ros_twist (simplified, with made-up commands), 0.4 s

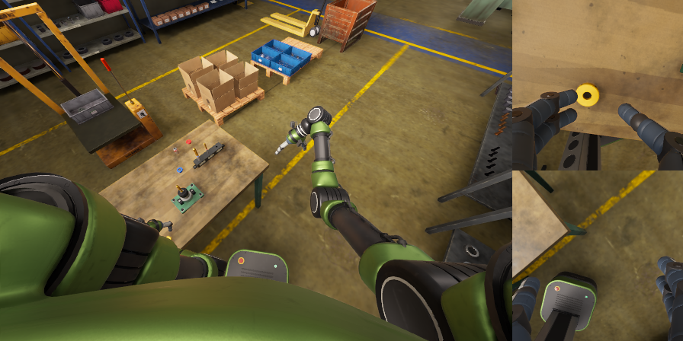R 663 -94 211, 12 5 -99, 38 -92 0, 126, tips 0 -75 146, 12 74 147, -12 74 147. L 186 463 61, 0 0 -100, 86 -51 0, 45, tips 0 32 145, 12 -30 147, -12 -30 146. Camera 100 10 919, 50 7 -86, 14 -99 0

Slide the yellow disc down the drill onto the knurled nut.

right_twist: {linear: {x: 0.000, y: 0.000, z: 0.000}, angular: {x: 0.00, y: 0.00, z: 0.00}}
right_gripper: {position: 0.126}
right_thumb: {thumb_x: 0.000, thumb_y: 0.000, thumb_z: 0.000}
right_index: {index_x: 0.000, index_y: 0.000, index_z: 0.000}
right_middle: {middle_x: 0.000, middle_y: 0.000, middle_z: 0.000}
left_twist: {linear: {x: -0.016, y: 0.003, z: -0.005}, angular: {x: 0.00, y: 0.00, z: 0.05}}
left_gripper: {position: 0.045}
left_thumb: {thumb_x: 0.000, thumb_y: 0.000, thumb_z: 0.000}
left_index: {index_x: 0.000, index_y: 0.000, index_z: 0.000}
left_middle: {middle_x: 0.000, middle_y: 0.000, middle_z: 0.000}
